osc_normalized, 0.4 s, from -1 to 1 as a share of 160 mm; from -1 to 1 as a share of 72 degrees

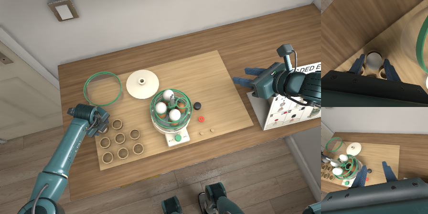R 518 -198 1158, 67 26 -70, 37 -93 0, 44. L 568 336 906, 7 5 -100, 64 -77 0, 55. Base. Camera 293 134 1682, 35 -8 -93, -28 -96 -2

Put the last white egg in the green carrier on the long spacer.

[0.000, 0.000, 0.000, 0.000, 0.000, 0.000, 0.20, -0.003, 0.000, -0.003, 0.000, 0.000, 0.000, 0.08, 0.000, 0.000, 0.000]
